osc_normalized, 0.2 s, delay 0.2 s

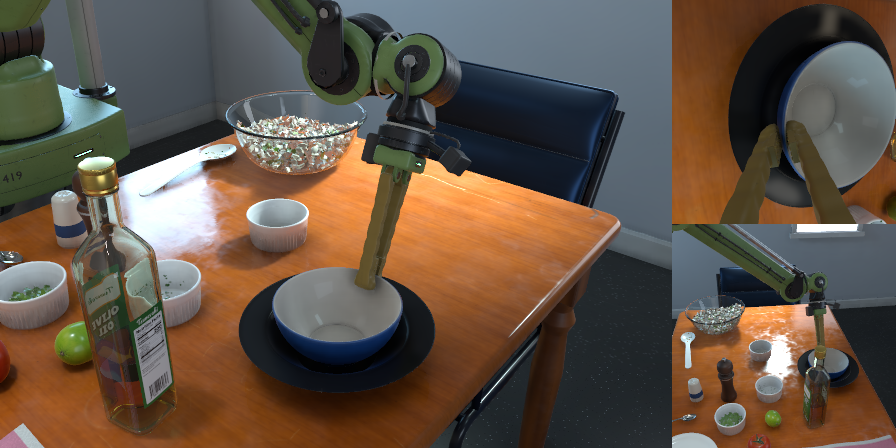R 870 22 71, 5 -45 -89, 15 -88 45, 2. Camera 1268 -532 523, -55 68 -49, 77 63 0

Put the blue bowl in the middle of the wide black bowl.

[0.000, -0.003, 0.001, 0.005, 0.001, 0.000, 0.42]
